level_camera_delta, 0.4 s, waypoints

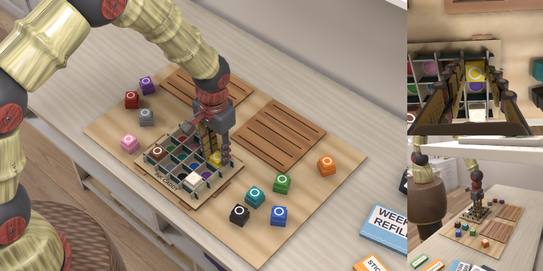R -52 1219 945, 0 100 0, 72 0 -69, 36. Base. Camera 2109, -5 77 63, 100 7 0

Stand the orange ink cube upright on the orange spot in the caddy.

R522460498500489500505 B500500500
